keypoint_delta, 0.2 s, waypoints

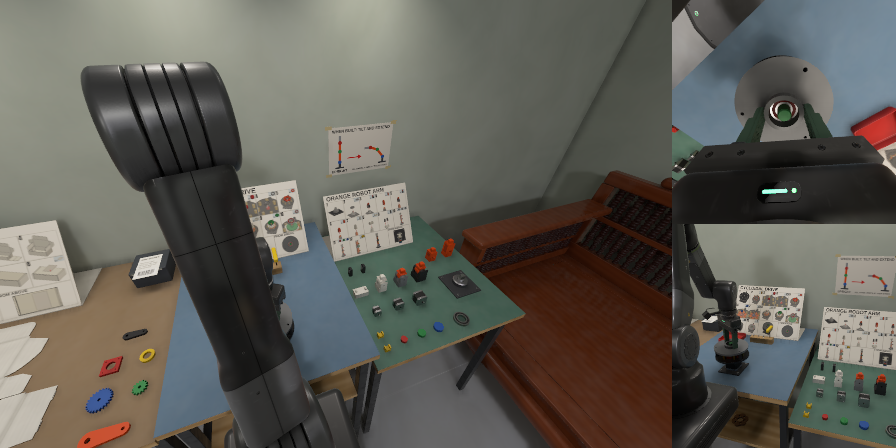R -191 614 423, -5 100 1, -98 -5 18, 55. Base. Camera 740, 0 58 81, 100 0 0

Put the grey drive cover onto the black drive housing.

R496503501499497500518503496 B500500500
